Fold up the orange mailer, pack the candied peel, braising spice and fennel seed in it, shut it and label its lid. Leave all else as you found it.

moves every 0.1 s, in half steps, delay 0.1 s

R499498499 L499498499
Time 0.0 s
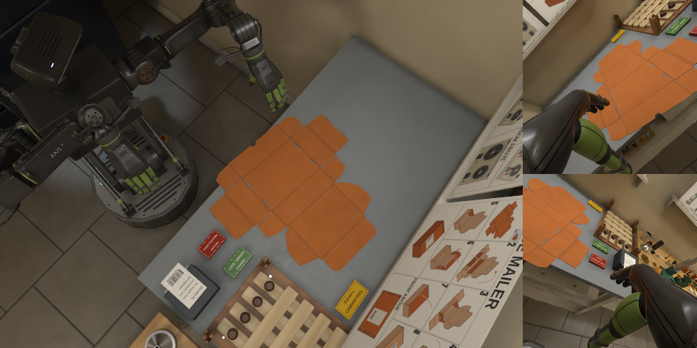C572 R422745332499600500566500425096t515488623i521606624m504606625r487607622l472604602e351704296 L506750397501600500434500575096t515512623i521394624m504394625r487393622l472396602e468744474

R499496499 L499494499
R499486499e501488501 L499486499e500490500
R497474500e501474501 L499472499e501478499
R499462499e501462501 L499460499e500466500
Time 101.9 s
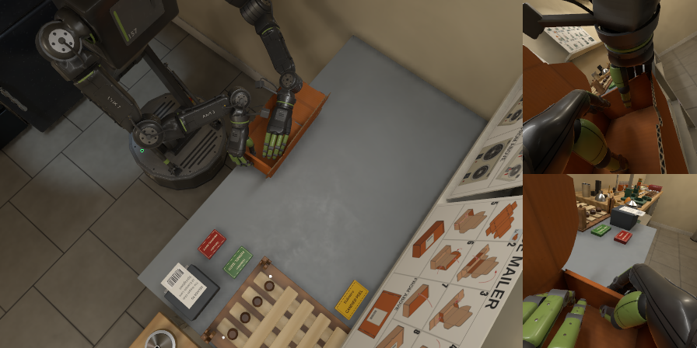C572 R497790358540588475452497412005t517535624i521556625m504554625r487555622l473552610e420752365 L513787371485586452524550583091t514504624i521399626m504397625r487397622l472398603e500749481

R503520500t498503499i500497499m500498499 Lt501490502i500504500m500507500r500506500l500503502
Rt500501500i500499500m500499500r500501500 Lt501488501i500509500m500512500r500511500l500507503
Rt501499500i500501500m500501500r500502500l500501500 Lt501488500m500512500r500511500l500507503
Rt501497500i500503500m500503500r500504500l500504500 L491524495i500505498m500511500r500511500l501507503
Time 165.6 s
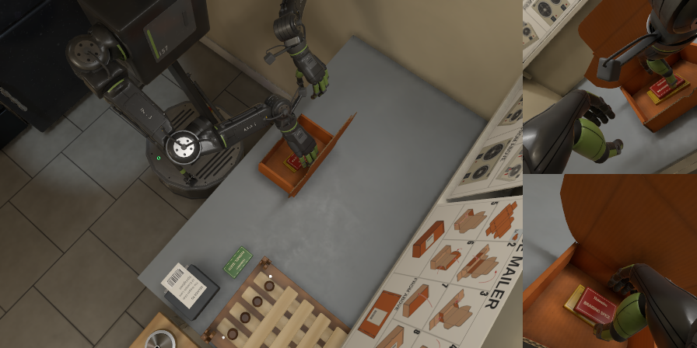C572 R538777363500600500578500438066t514506624i521587626m504587625r488588622l473590609e450725340 L544758408510599493425512565036t515479624i521427626m504427625r488427622l472425610e534725502

R416468411e418486424
R408490393e400492423
R405494390e392490432
R408492393e389488443
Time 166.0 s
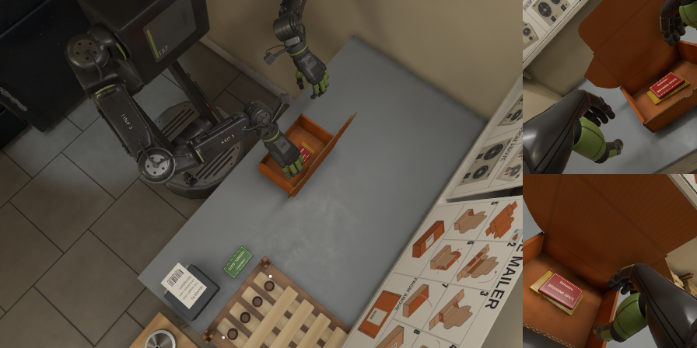C572 R522768347500600500578500438066t515506624i521587626m504587625r488588622l473590609e434721325 L544758408510599493425512565036t515479624i521427626m504427625r488427622l472425610e534725502

R410492394e389484453
R407494394e388482463
R411494393e390480473
R429502385e410480483
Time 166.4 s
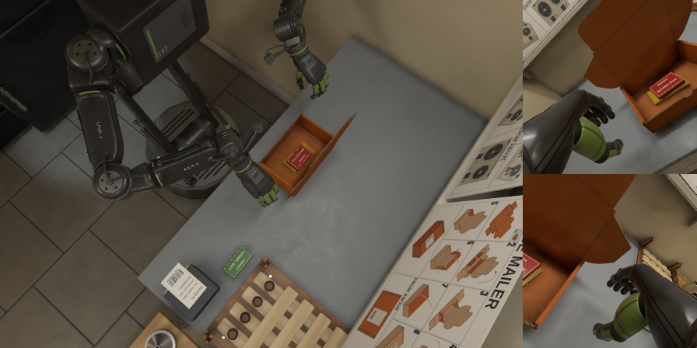C572 R503766324500600500578500438066t515506624i521587626m504587625r488588622l473590609e410718314 L544757408510599493425512565036t515479624i521427626m504427625r488427622l472425610e534725503

R448514378
R465522372
R475528370
R479528368
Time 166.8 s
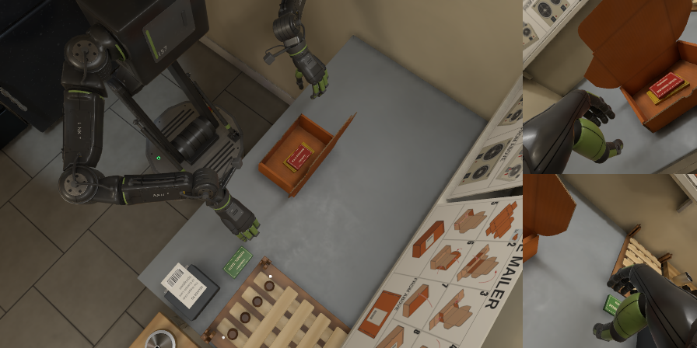C572 R491769298500600501578500438066t515506624i521587626m504587625r488588622l473590609e395715312 L544757408510599493425512565036t515479624i521427626m504427625r488427622l472425610e534725503

R479526376
R486516423
R496504475
hold
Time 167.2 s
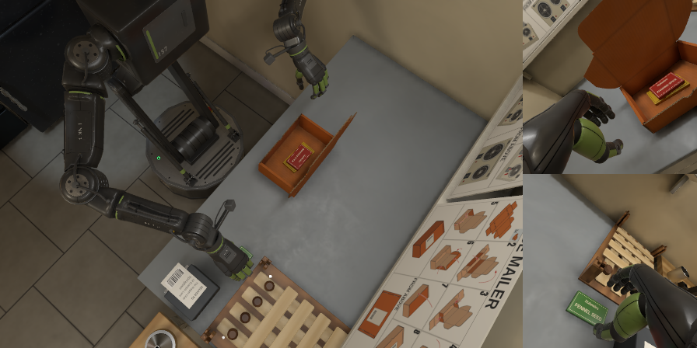C572 R487775273500600501578501438066t514506624i521587626m504587625r488588622l473590609e396716312 L544757407510599493425512565036t515479624i521427626m504427625r488427622l472425610e534725503

hold
hold
R499500501
L499498501
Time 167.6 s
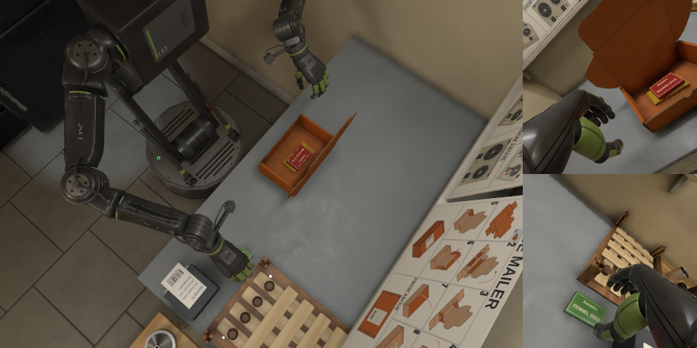C572 R488775273500600500578500438066t515506624i521587626m504587625r488588622l473590609e396716312 L544757408510599493425513565036t515479624i521427626m504427625r488427622l472425610e534725503

L500498503
hold
hold
hold
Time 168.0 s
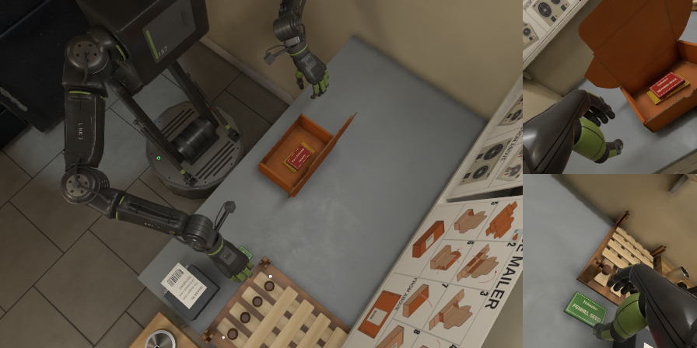C572 R488775273500600500578500438066t515506624i521587626m504587625r488588622l473590609e396716312 L544757408510599493425512565036t515479624i521427626m504427625r488427622l472425610e534724503

R499534501i500499500
R497568500e513524506
R499578501500502500500e516526509
R499564501
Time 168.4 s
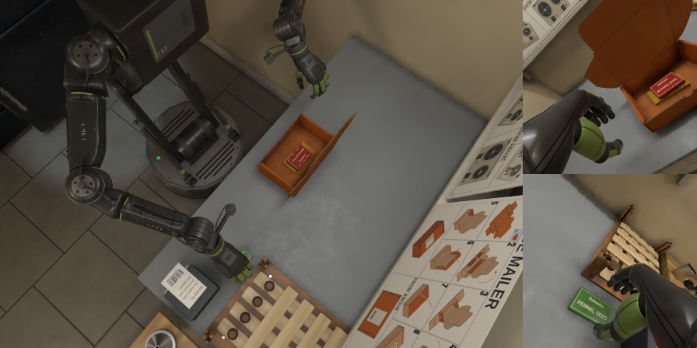C572 R487785273500600500578500438065t514506624i521586626m504587625r488588622l473590609e397719313 L544757408510599493425512565036t515479624i521427626m504427625r488427622l472425610e534725503

R499552501t501501500
R499540501
R499520501
hold
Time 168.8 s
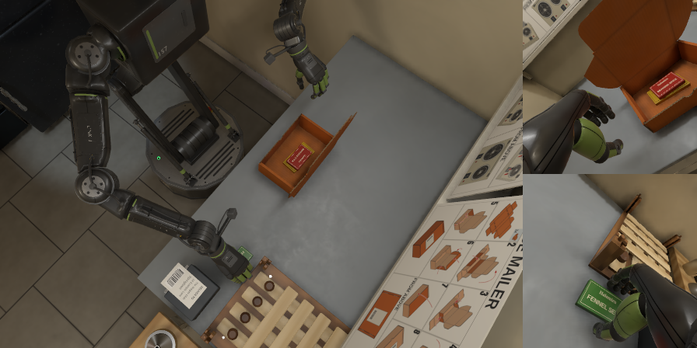C572 R487795273500600500578501437065t515507624i521586626m504587625r488588622l473590609e400723314 L544757408510599493425512565036t515479624i521427626m504427625r488427622l472425610e534724503

hold
hold
hold
R499496501
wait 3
R499496501t500512500i500489500m500488500r500488500l500489500
hold
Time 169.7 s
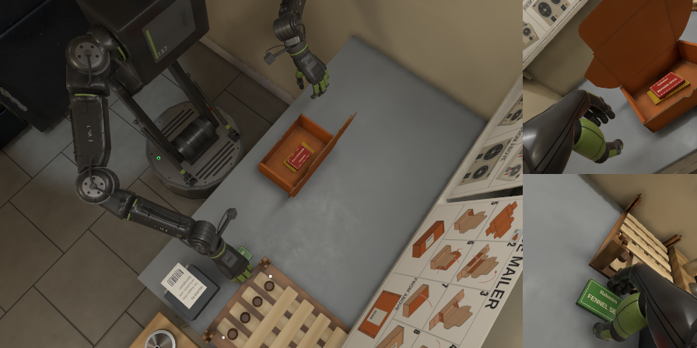C572 R487795273500600500578500437064t515507624i521586626m504586625r488587622l473589609e400724315 L544757408510599493425512565036t515479624i521427626m504427625r488427622l472425610e534724503

Rt500506500i500494500m500493500r500493500l500494499
Rt500503500m500501500r500497500l500497500
Rt500510498i500497499m500500499
Rt501517497i499494499m500497499
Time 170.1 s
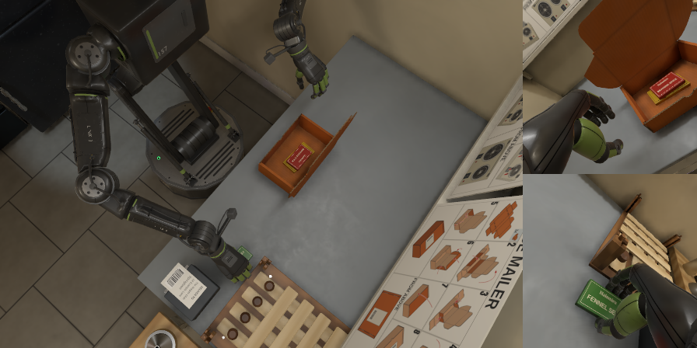C572 R487795273500600500578500437048t515515625i521578626m504578626r487577622l473578609e400724315 L544757408510599493425512565036t515479624i521427626m504427625r488427622l472425610e534724503

R500498500i499493499r500497499
Rt500517497i500489498m500494499l499497500
Rm500493499
Rm500494499
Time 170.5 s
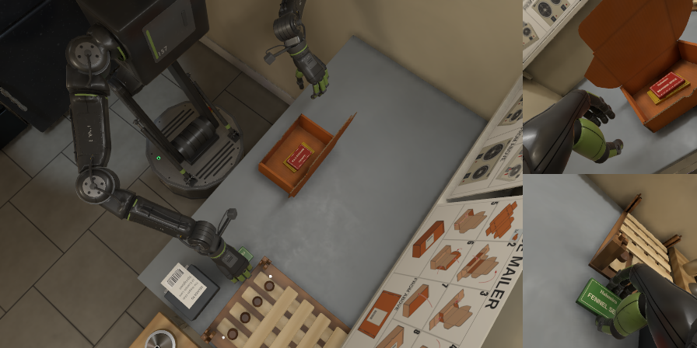C572 R487795273500600500578500437045t516517624i521578625m504578625r487577621l472575610e400724315 L544757408510599493425512565036t515479624i521427626m504427625r488427622l472425610e534724503

Rt499517497i500490499
hold
hold
hold
hold
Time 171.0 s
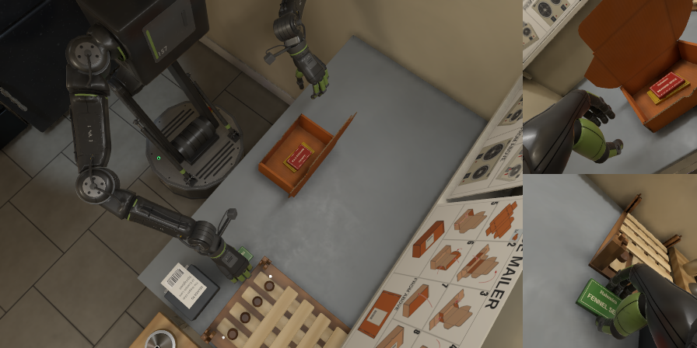C572 R488795273500600500578500437045t516517624i521577625m504577625r487577621l472574610e400724315 L544757408510599493425512565036t515479624i521427626m504427625r488427622l472425610e534724503

hold
R499486501
R499468501
R499448501
R499436501
R499428501
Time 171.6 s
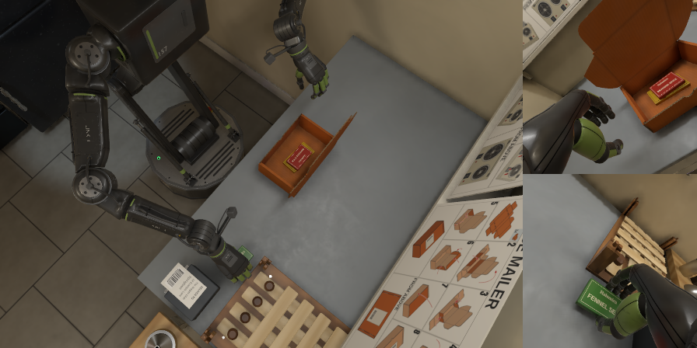C572 R488790273500600500578500437045t516517624i521577625m504577625r487577621l472574610e399722314 L544757408510599493425512565036t515479624i521427626m504427625r488427622l472425610e534724503

R499424501
R497440500
R499470501
hold
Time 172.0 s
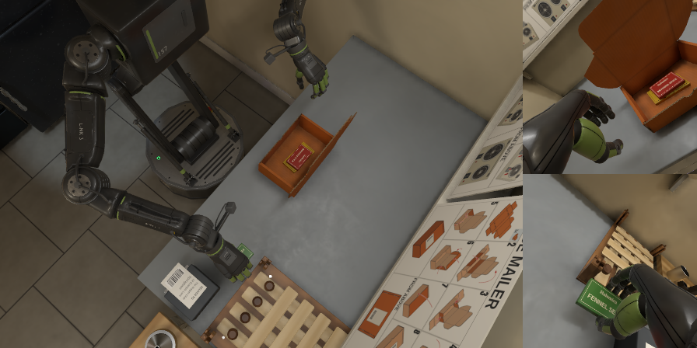C572 R488775273500600500578500437045t516517624i521577625m504577625r487577621l472574610e396716312 L544757408510599493425512565036t515479624i521427626m504427625r488427622l472425610e534724503

hold
hold
hold
R518484554e504492498
R538472604e510490498
